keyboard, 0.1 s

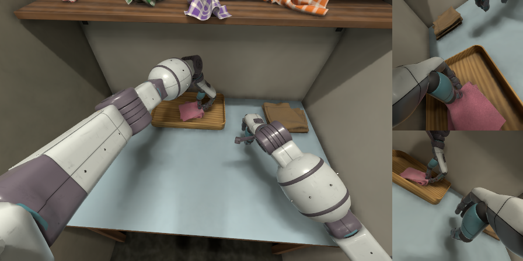R 225 625 484, 2 98 21, 8 -21 97, 45, tips 21 25 153, 30 91 154, 6 91 155. L 35 684 727, -25 97 -3, -96 -25 -7, 0, tips 22 -46 153, 30 -68 155, 6 -66 153. Base. Camera 1528, 0 78 63, 100 0 0

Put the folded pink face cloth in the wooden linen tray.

L> d1 l1 z9 thumb 0 1 0 middle -1 -2 0
